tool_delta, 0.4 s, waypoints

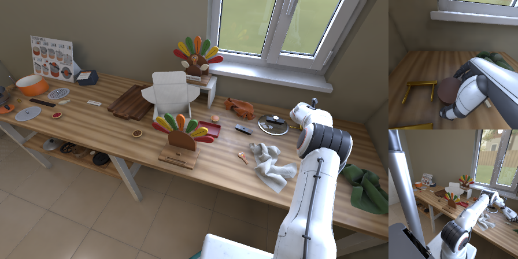R 697 760 644, 32 87 37, 76 0 -66, 74, tips 22 1 176, 22 131 178, 9 61 106, -15 57 94, -30 56 84. Base. Camera 1600, 0 72 69, 100 0 0

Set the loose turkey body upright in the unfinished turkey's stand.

R499500503499499500494t499506500i499497499m500500499r500500500l500500499 B500500500
